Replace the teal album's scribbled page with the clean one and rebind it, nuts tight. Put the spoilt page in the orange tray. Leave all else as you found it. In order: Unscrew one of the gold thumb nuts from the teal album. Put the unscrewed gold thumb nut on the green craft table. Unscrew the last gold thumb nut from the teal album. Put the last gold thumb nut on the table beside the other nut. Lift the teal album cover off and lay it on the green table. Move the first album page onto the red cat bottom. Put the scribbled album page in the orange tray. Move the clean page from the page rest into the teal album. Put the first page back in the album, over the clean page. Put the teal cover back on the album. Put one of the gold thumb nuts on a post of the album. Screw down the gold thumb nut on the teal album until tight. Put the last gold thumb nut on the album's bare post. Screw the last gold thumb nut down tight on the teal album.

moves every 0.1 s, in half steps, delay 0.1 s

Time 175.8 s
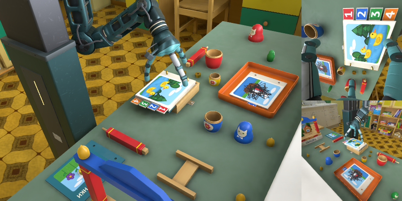C539 R509636453523597490458519589148t500409649i578545649m421545649e430614483

R514452471485498475500t500507502i490494502m509495502
R509470482490498484500t500506501i491495501m509495501
R504486491t500505500i489494500m511494500
Rt500506500i490494500m511494500
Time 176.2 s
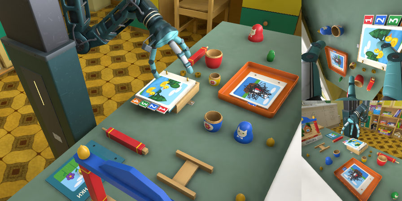C539 R513625447541589482461535585137t500420653i565537653m434538652e427614484

Rt500509500i490494500m511494500
Rt500509500i490494500m511494500
Rt500509500i490494500m511494500
R500500500t500508500i490494500m511494501 B498500500
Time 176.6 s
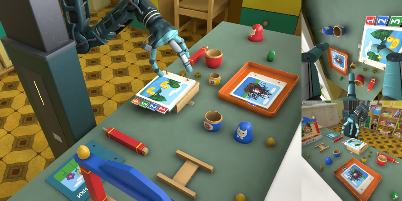C539 R513624446541589481461536585110t500431653i552530653m448530652e427614484

Rt500509500i490494500m511494501 B490500500
Rt500509500i490494500m511494500 B478500499
Rt500510500i490494500m510494500 B464500499
Rt500510500i490494500m511494500 B453500499
